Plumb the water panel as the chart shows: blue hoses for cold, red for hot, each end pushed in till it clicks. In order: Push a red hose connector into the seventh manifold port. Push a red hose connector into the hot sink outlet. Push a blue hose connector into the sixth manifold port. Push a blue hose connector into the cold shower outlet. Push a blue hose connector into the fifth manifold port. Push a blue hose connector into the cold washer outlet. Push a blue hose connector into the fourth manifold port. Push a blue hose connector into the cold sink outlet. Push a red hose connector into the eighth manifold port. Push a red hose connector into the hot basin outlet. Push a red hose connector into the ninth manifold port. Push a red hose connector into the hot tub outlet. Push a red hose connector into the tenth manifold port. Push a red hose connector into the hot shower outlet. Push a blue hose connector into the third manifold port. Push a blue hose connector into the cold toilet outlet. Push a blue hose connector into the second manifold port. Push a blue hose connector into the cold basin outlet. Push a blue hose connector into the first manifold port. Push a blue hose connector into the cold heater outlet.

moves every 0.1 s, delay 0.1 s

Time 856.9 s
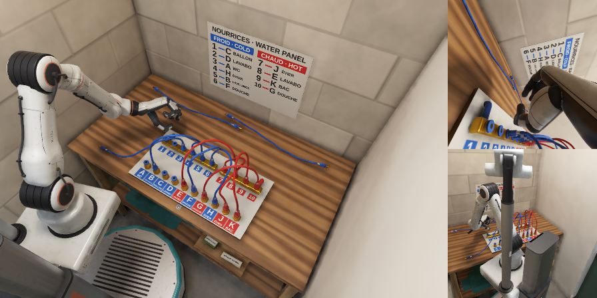C554 R438752469563575480558472577009t524545655i525589657m508561605r486558593l469555584e370625400

R490485502519488517500
R491488502517491516500
R493490502514494514500
R495493502510497511500
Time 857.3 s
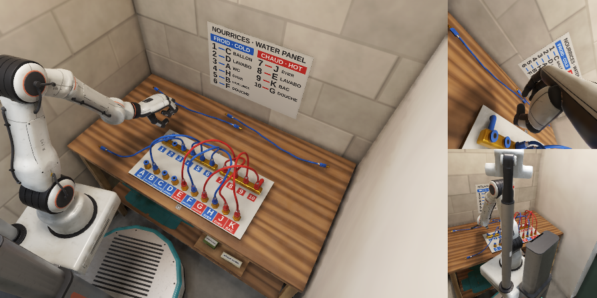C554 R433747472545589510553465577009t524545655i525589657m508561605r486557594l469555585e371616383

R497496501506498508500
R498499500503499504500
hold
hold
